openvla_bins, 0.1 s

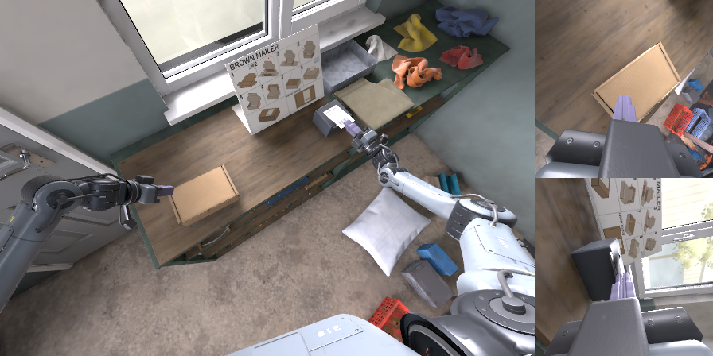R 335 -226 840, -54 -76 37, -4 -41 -91, 0. L -331 42 676, 35 2 94, 92 21 -34, 0. Base. Head -17 69. Camera 803, 0 -36 -93

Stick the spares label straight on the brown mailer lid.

123 127 119 128 128 128 0 128 128 128 128 128 128 1 128 128 128 128 128
